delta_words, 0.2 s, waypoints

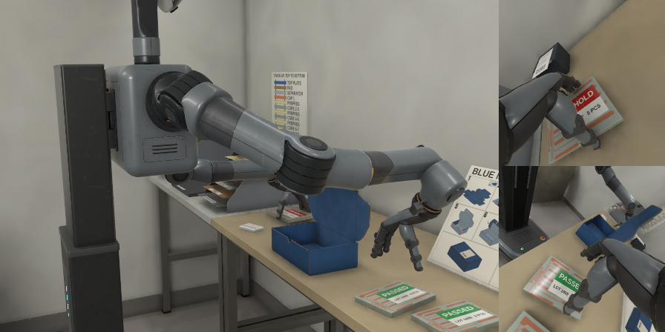R 335 436 1175, 0 100 0, -58 0 81, 96, tips 17 -13 122, 29 104 124, 6 107 125, -18 107 121. L 151 524 1887, -1 100 0, -89 -1 -46, 96, tips 17 13 121, 29 -109 121, 6 -109 122, -18 -108 121. Base. Camera 1344, 0 18 98, 100 2 0

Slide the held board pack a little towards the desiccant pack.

R right 0t500500500i501502500m500500500r500500500 L down 5 near 4 ccw 1 close 5t498481503i499520505m500504501r501509502 B500500500
